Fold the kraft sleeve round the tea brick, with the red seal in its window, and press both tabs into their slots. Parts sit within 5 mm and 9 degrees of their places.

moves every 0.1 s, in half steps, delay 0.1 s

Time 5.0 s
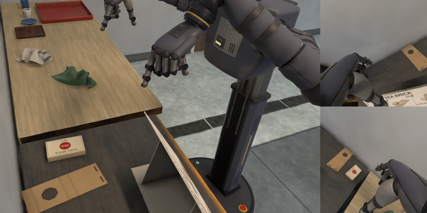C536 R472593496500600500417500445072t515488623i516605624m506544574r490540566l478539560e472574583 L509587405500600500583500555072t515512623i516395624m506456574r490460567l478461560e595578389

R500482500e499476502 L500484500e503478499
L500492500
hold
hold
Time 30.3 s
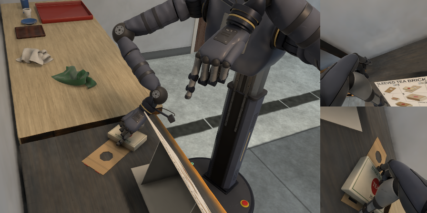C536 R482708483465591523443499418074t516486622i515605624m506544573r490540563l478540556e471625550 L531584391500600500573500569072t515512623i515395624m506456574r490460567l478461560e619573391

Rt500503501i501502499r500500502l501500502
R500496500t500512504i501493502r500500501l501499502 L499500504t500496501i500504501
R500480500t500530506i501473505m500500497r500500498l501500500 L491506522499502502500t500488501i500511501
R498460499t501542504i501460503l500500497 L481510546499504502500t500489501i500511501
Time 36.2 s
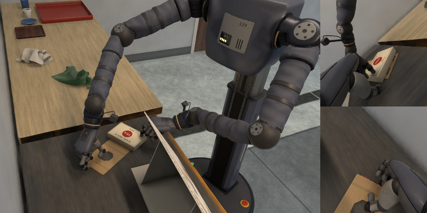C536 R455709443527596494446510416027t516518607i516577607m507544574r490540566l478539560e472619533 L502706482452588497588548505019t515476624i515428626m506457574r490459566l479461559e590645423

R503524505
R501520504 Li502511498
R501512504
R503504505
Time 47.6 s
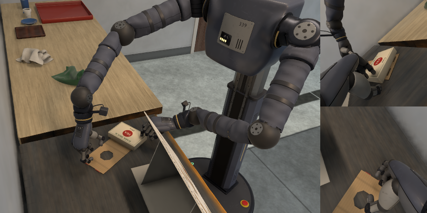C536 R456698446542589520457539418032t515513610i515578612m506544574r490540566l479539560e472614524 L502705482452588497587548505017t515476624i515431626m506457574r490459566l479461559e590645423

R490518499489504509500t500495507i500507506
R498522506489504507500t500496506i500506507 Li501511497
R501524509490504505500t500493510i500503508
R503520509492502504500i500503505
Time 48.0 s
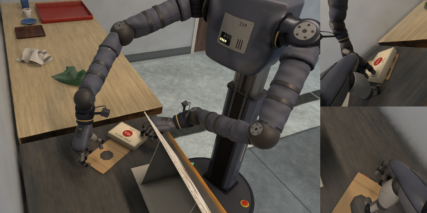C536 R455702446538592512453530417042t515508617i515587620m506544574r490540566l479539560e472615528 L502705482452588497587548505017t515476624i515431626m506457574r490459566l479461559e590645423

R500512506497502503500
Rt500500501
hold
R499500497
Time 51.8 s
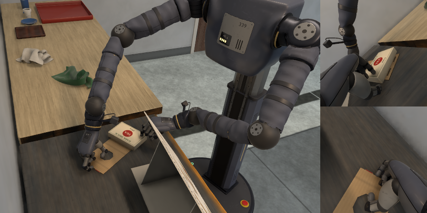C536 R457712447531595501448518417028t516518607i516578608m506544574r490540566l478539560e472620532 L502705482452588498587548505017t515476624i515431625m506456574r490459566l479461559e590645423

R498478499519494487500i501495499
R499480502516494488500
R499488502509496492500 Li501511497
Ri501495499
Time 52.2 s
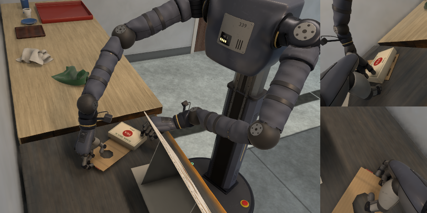C536 R457707447539591515454533418028t516518607i516578608m506544574r490540566l478539560e473618527 L502705482452588498587548505017t515476624i515431626m506457574r490459566l479461559e590645423

R499502502503500499500i501495499
hold
Ri500495499
R501502503
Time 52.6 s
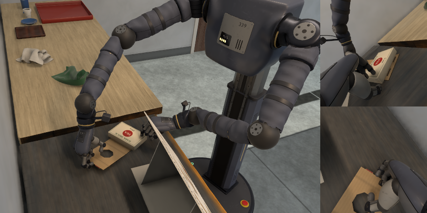C536 R457706448540590516455535418028t516518607i516577607m506544574r490540566l478539560e473618526 L502705482452588498587548505017t515476624i514431626m506456574r490459566l479461559e590645423

R503490505e491484508 Li502510497
R504476508503500499500i500495500
R505468510
R506466513
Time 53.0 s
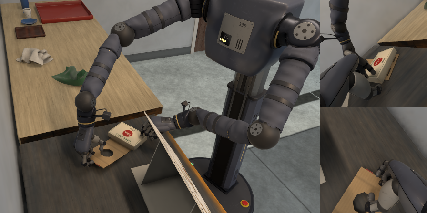C536 R457704448540590517455536418027t516518607i516577607m506544574r490540566l478539560e472615527 L502705482452588498587548505017t515476624i515431625m506456574r490459566l479461559e590645423

R508466513i501495499
R512466516
R511468518 Li502511498
R513470519 Li502511499
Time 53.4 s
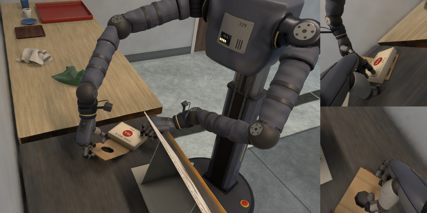C536 R459697450540590517454536418027t516518607i516576607m506544574r490540566l478539560e468609532 L502706482452588498588548505017t515476624i515431625m506456574r490459566l479461559e590645423

R513474519 Li501511499
R512480516i500497500e490478518
R506488513
R503494505t500497501i499501502
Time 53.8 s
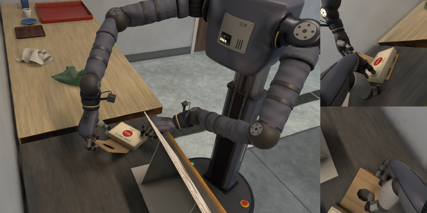C536 R461689453540590517454536418026t516518607i516574607m506544574r490540566l478539560e466604537 L502705482452588498587548505017t515476624i515431626m506457574r490459566l479461559e590645423

R491494489i499502503
R480492472i499503502
R470504463498500499500t499495506i499506507 Li502511498
R467526464496500501500i499507506
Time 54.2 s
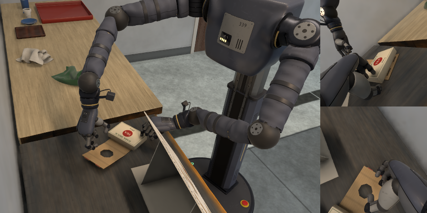C536 R460687452541590517455536419030t516515608i516577609m506544574r490540566l478539560e466604535 L502705482452588497587548505018t515476624i515430626m506457574r490459566l479461559e590645423

R475544473494502504500t500493509i500507508
R483554486494504506500t500496505i500504504
R494554500492502506500t500494509i500503508
R500548506492502506500t500497506i500504506
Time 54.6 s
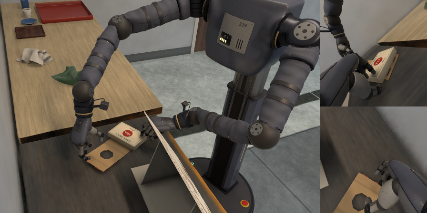C536 R455695446539591514453533418041t515508617i515585618m506544574r490540566l478539560e470611529 L502705482452588498587548505018t515476624i515430626m506457574r490459566l479461559e590645423

R502538507494502504500e502512507
R503528505495502503500 Li502511497
R499514502t500499501
hold
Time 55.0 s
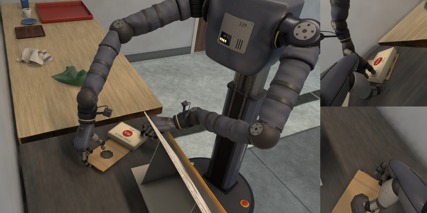C536 R456703447536593509451527417046t515505623i515589624m506544574r490540566l478539560e470614530 L502705482452588497587548505018t515476624i515430626m506457574r490459566l479461559e590645423

Rt500499500
Li501512498
R500504500
R501516503
R504528506
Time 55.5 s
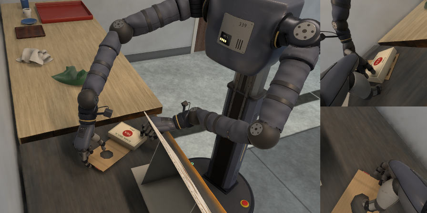C536 R456704447536593508451527417047t515504623i515590624m506544574r490540566l478539560e470615531 L502705482452588497587548505018t515476624i515430625m506457574r490459566l479461559e590645423

R504522508503500499500
R502508507505500497500
R504502508508498496500
R504502506508498494500
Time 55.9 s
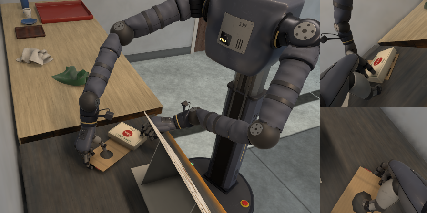C536 R457707449537592510451528417048t515504623i515590624m506544574r490540566l478539560e471616531 L502705482452588497588548505018t515476624i515430625m506457574r490459566l479461559e590645423

R501500503508498494500i500499500
R499498502508498494500
R498496499508498494500i500498500
R498494499508498494500
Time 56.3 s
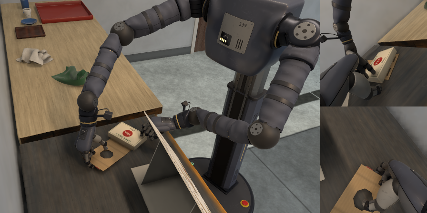C536 R457706450540591515454534418047t515504623i515590624m506544574r490540566l478539560e472616529 L502705482452588497588548505018t515476624i515430625m506457574r490459566l479461559e590645423

R498492499506498494500i500499500
R500488500506498494500
R504472508 Li502513498
R508454515
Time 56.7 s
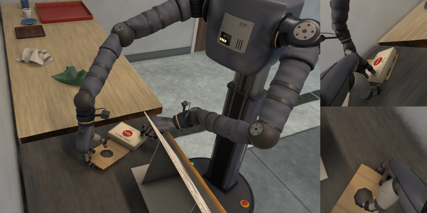C536 R458704450543588520456540419047t515504623i515589624m506544574r490540566l478539560e472616527 L502705482452588497588548505018t515476624i515430625m506457574r490459566l479461559e590645423

R515438526e467446544 Li501513498
R520430534
R527428540
R533434548i500499500
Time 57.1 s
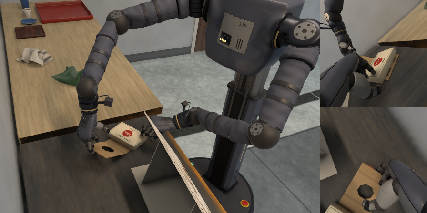C536 R460693454543588521456540420047t515504623i515590624m506544574r490540566l478539560e466605536 L502705482452588498587548505017t515476624i515431626m506457574r490459566l479461559e590645423

R539440555497500501500 Li502512497
R543450562494502504500
R547462568490502505500
R550472571489502507500t500497501i500502502e503474589
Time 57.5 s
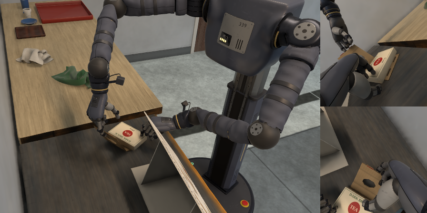C536 R469678467541589518455537419048t515504623i515591624m506544574r490540566l478539560e462596553 L502705482452588498587548505017t515476624i515431625m506457574r490459566l479461559e590645423

R552482574490504505500t500489501i500508502
R550492571488504505500t500489501i500508501
R548506572489504503500t500492500i501508499
R543514569489502503500t500497500i501503499
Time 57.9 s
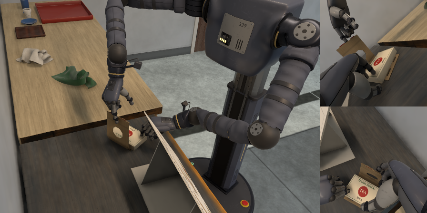C536 R480674482536593508450527417062t515495624i515600625m506544574r490540566l478539560e464592573 L502705482452588498587548505017t515476624i515431625m506457574r490459566l479461559e590645423

R537522560489502503500i500501500
R529526552489502501500i500497501
R523526539491502501500i499495501
R516524528494502500500i499494501 L504518495
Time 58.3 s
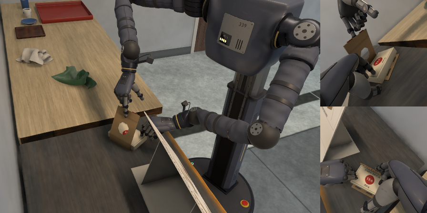C536 R488677495534594499448518416067t515492624i516604624m506544574r490540566l478539560e470595588 L502705482452588498587548505017t515476624i515431625m506457574r490459566l479461559e590645423

R512522521496502501500i499495501 L509500492500500487500i502512497e491484489
R508520520496502501500i499495501 L516482490502500482500e488468473
R510524520496502501500i500494502 L527472481504500474500i502510498
R512530521493502502500i500495501 L533470475508502469500i500497501
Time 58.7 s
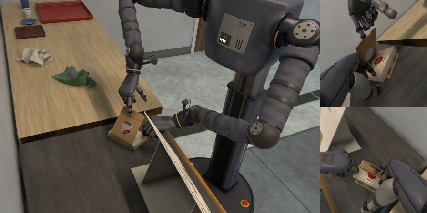C536 R491681500533594495447514416065t515492624i515600625m506544574r490540566l478539560e473597594 L503705481456590498589544505014t515476624i516437624m506457574r490459566l479461559e589642420

R514540521491504503500i500495501 L519470479511502466500i499490502
R513550523491504503500 L502472486512502464500i498490502
R515556526491504501500 L490472492512504464500i499493501e452430480
R517556525491502501500i500498501 L483474494512506464500i499497501
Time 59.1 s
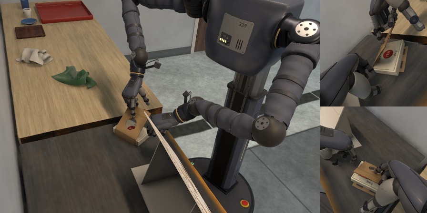C536 R494690504531594488445507417062t515492624i515595626m506544574r490540566l478539560e475600597 L509698477480598505598520506016t515476624i516434625m506456574r490459566l479461559e586631412

R520548521 L475480500511510466500
R522538518497502501500 L467488504510516470500
R514522509i500497500 L461494510511522472500
Ri500499500 L453500514511524474500
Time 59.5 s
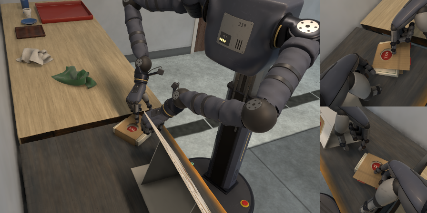C536 R497700509530594483444503418062t515492624i515595627m506544574r490540566l478539560e478606599 L505694477505599513600495499017t515476624i515431626m506456574r490459566l479461559e575616411

R500500500 L443506521507520477500e426454554
Ri500501500 L438510530505514478500e437490566
L447510533501508484500e459524560
Ri500501499 L466508527500504487500e478536548
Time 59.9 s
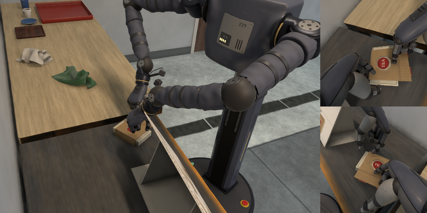C536 R498701509530594483443503418062t515492624i515594627m506544574r490540566l478539560e478607599 L494695482524596517596479484017t515476624i515431626m506456574r490459566l479461559e560608422

Ri499502499 L483506513e491524527
hold
hold
hold
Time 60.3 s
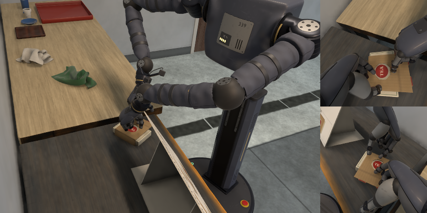C536 R498701509530594483443503418063t515492624i515596626m506544574r490540566l478539560e478606599 L489696485530594516595473482017t515476624i515431626m506456574r490459566l479461559e557613428

Ri500500501
Ri500499500
hold
Ri500499500
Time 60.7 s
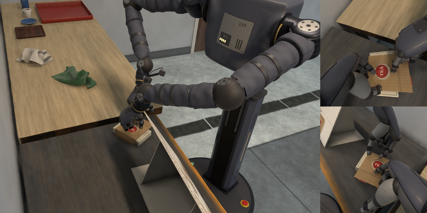C536 R498701509530594483443503418063t515492624i515596626m506544574r490540566l478539560e478606599 L489696485530594516595473482017t515476624i515431626m506456574r490459566l479461559e557613428

R502502501
Ri500499501
Ri500498501
hold
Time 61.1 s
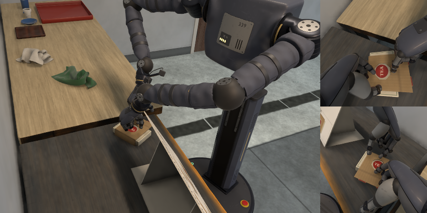C536 R498701509530594483443503418063t515492624i515596626m506544574r490540566l478539560e478607599 L489696485530594516595473482017t515476624i515431626m506456574r490459566l479461559e557613428

R501500503i501499500 L505500510
R503502509i501501500 L515502526e505518504
R503502511i500502499 L522508537501502498500e507536511
R502500507i500505498 L522518537499504491500e506540521
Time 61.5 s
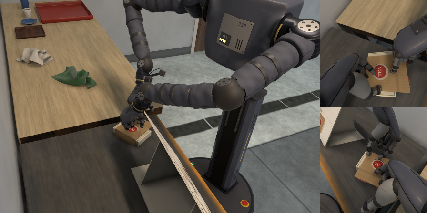C536 R498701510530594483443503418062t515492624i516594627m506544574r490540566l478539560e478606599 L490697488530594516595473482017t515476624i515431626m506456574r490459566l479461559e557615429

Ri499505498 L515522526499504491500e503536524
R500498500i499507498 L506522513e508530515
R504498506i499508498 L503520503e510526509
R512496516503500499500i499508497 L502516501e508522509
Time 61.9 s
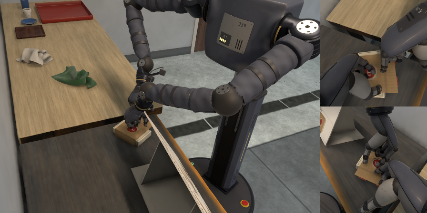C536 R499701511530594483443503418063t515492624i516596627m506544574r490540566l478539560e479606600 L494701493534593515593469481017t515476624i515431626m506456574r490459566l479461559e559622432

R517500525i499506498 L504518499e506518506
R519510527503500499500i500503499 Li500496500e505514504
R516516522 Li500495501
R509518511i500498501 Li500494501
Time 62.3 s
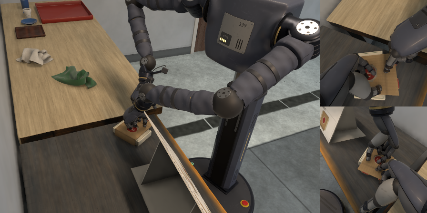C536 R502701515530594484443504418068t515492624i515606624m506544574r490540566l478539560e480605602 L493701493533593515594470481015t515476624i515435624m506457574r490459566l479461559e560625433

R501516503i500497501 Li499493502
R499518497i500495501 Li499492502
R497522497i500495502 Li499492502
R496526494i500495502 Li499491502
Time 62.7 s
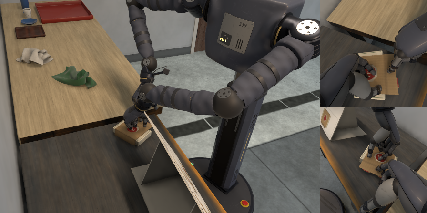C536 R503703517529594483443503418067t515492624i515605624m506544574r490540566l478539560e481606603 L493701493533593515594471481016t515476624i515434624m506456574r490459566l479461559e560625433

R496528494i500496501
R494532494i500496501 Li499491502
R494534494 L504516499i500491502
R496534494 Li500490502
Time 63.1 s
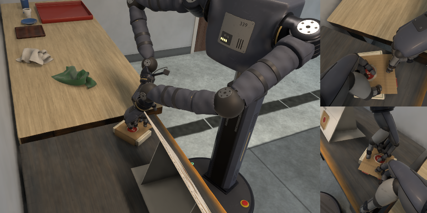C536 R502703515527594480443499418065t515492624i515601625m506544574r490540566l478539560e481607603 L493701494532593515594471481016t515476624i515433625m506456574r490459566l479461559e560625433

hold
R497524497i499504499
Ri499507498e488498484 Li499488502
Ri499508498 L507516498499500496500i499487503
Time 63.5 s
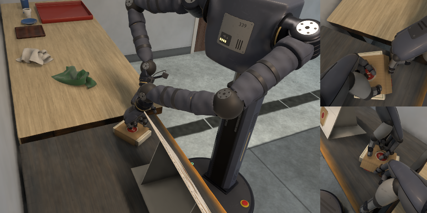C536 R502707515530594483443503418062t515492624i515594627m506544574r490540566l478539560e480609601 L493701493532593515594471481016t515476624i516434625m506456574r490459566l479461559e560625433

Ri500509497 Li499486502
Li499486502
R493502496 Li499485502
R492502493i499506498
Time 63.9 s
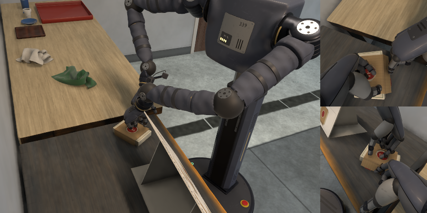C536 R502707515530594484443504418063t515492624i515597625m506544574r490540566l478539560e479608600 L493701493533593515594470481016t515476624i516434625m506456574r490459566l479461559e560625433

R490502491i499505499 Li498484502
R492502493i499504499
R499500504i500504500 Li498483501
R511500518i500503500
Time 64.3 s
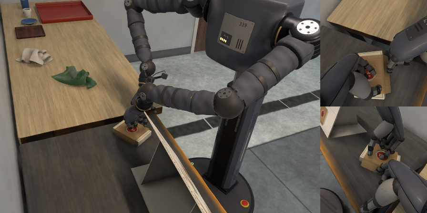C536 R502707515531594484443505418063t515492624i515596626m506544574r490540566l478539560e479609599 L493701494533593515594470481016t515476624i515433625m506456574r490459566l479461559e560625433

R517498526i500502500 Li498482501
R517494526
R511490518 Li498481502
R505486510i500502500
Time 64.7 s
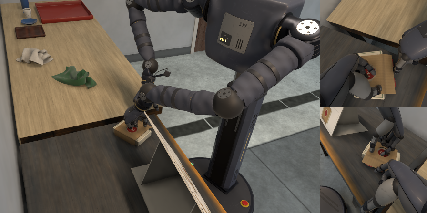C536 R505706519530594484443505418064t515492624i515598626m506544574r490540566l478539560e481607602 L493701494533593515594470481016t515476624i515433625m506456574r490459566l479461559e560625433

R501488504i500503499
Li499480501
hold
Lt500499501
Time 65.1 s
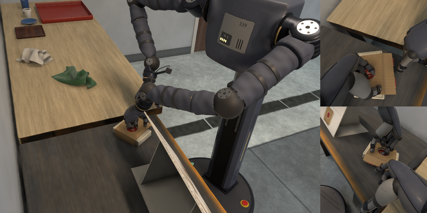C536 R506704521530594484443505418065t515492624i515601625m506544574r490540566l478539560e481605604 L493701494533593515594470481016t515476624i515433625m506456574r490459566l479461559e560625433

Li498480501
Li498479501
Lt499500500
R496502499
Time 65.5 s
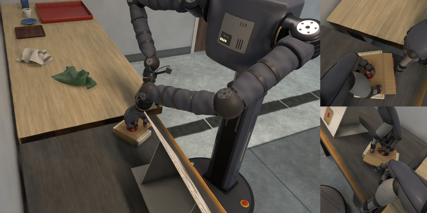C536 R506704521531594484443505418065t515492624i515601625m506544574r490540566l478539560e481605604 L493701494533593515593470481016t515475625i515432625m506456574r490459566l479461559e560625433

Li498479501
Li498478501
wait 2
R495498496 L504518499t499500499
R492496493 Li498477501e506516506
R489498490 L506518502
R487504487 Le510522508
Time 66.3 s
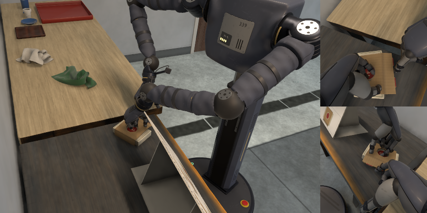C536 R505703520531594484443505418065t515492624i515601625m506544574r490540566l478539560e481605604 L493701494533593515594470481016t515475624i515431625m506456574r490459566l479461559e560626433

R486510485
R485512482 Lt501500500
R485512482i500505499 Li499478501
R487510483i500507498
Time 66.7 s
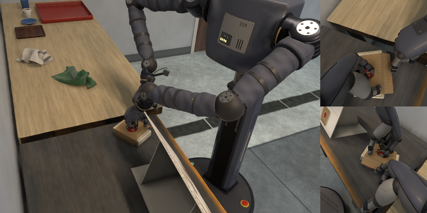C536 R503705517531594485443505418063t515492624i515596626m506544574r490540566l478539560e480606602 L494701494533593515594470481017t514475624i515431625m506456574r490459566l479461559e561628433

R488510486497502503500i501509498 Lt500500501
R491512489492504504500i501511497 Li499479502
R492508491494502504500i501513496 Li500479502
R494504492i501513496 Li500479501
